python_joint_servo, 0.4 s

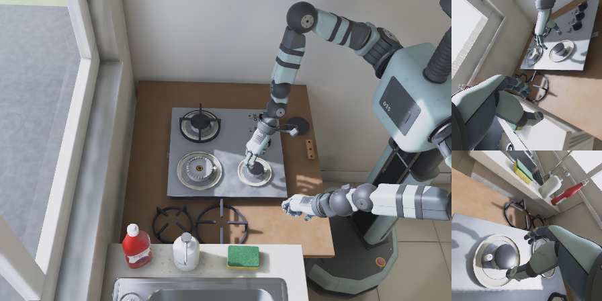R joints 119 20 17 112 0 20 -43, 499 -140 130, -1 0 -100, 88 47 -1, 66, tips 13 0 105, 20 78 105, 5 79 105, -9 34 54. L joints 126 40 39 111 20 -5 -70, 503 139 232, 0 0 -100, -64 77 0, 43, tips 13 -11 104, 20 -67 105, 5 -67 105, -8 -34 56. Torso joints 825. Base. Camera 1007 614 1429, -26 -52 -81, -93 37 6
right.servo_j([2.075, 0.341, 0.298, 1.947, -0.001, 0.350, -0.750])
right.gripper.move(0.066)
right.move_thumb(0.013, 0.000, 0.105)
right.move_index(0.020, 0.078, 0.105)
right.move_middle(0.005, 0.079, 0.105)
right.move_ring(-0.009, 0.034, 0.054)
left.servo_j([2.191, 0.699, 0.673, 1.938, 0.355, -0.080, -1.223])
left.gripper.move(0.043)
left.move_thumb(0.013, -0.011, 0.104)
left.move_index(0.020, -0.067, 0.105)
left.move_middle(0.005, -0.067, 0.105)
left.move_ring(-0.008, -0.034, 0.056)
torso.move(0.825)
base.move(0.000, 0.000, 0.000)

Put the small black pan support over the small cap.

right.servo_j([2.158, 0.285, 0.401, 2.027, 0.306, 0.456, -0.297])
right.gripper.move(0.065)
right.move_thumb(0.013, 0.001, 0.105)
right.move_ring(-0.009, 0.034, 0.055)
left.servo_j([2.190, 0.698, 0.674, 1.937, 0.355, -0.080, -1.223])
left.move_index(0.020, -0.068, 0.105)
left.move_ring(-0.009, -0.033, 0.056)
